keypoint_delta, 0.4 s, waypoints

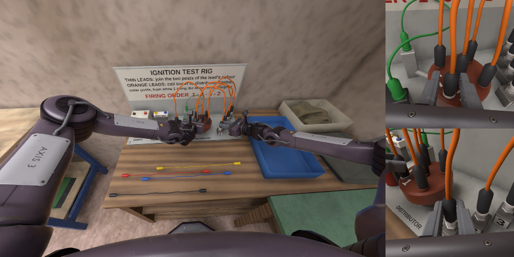R 173 541 515, -65 42 63, 70 0 72, 19. L 23 521 521, 26 42 87, 96 0 -28, 28. Base. Head -3 48. Camera 643, 0 75 66, 100 0 0

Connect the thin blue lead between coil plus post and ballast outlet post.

R502497498489502489511502511 L501498498503500499493500501 B501500500
